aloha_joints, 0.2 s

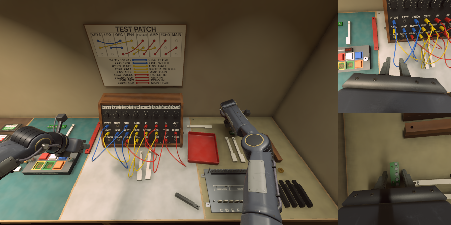R joints 19 83 40 23 94 -79 93, 687 -415 17, 1 -42 -91, -100 -2 0, 42. L joints 100 35 99 118 117 -46 12, 436 360 217, 52 -9 -85, -17 -99 0, 24. Torso joints 546. Base. Head 0 42. Camera 57 0 747, 74 0 -67, 0 -100 0
[1.744, 0.611, 1.722, 2.052, 2.042, -0.805, 0.206, 0.22, 0.336, 1.441, 0.703, 0.401, 1.639, -1.379, 1.631, 0.38, 0.546, 0.000, 0.000, 0.000, -0.002, 0.733]

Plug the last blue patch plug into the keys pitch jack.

[1.744, 0.611, 1.722, 2.052, 2.042, -0.805, 0.206, 0.22, 0.335, 1.439, 0.704, 0.403, 1.639, -1.381, 1.631, 0.40, 0.546, 0.000, 0.000, 0.000, -0.004, 0.733]
